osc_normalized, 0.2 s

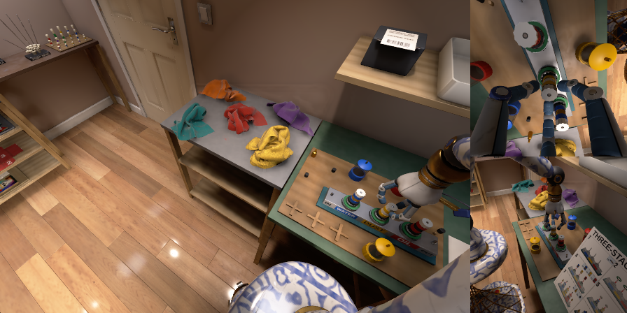R 470 -62 128, -1 0 -100, -66 75 1, 34, tips 0 -25 146, 21 12 146, -22 12 147. Base. Camera 4 192 682, 53 34 -78, 54 -84 0

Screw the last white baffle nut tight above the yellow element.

[-0.001, -0.004, -0.001, 0.007, -0.010, 0.637, 0.52, 0.000, 0.000, 0.000, 0.000, 0.000, 0.000, 0.000, 0.000, 0.000, 0.000, 0.000, 0.000]
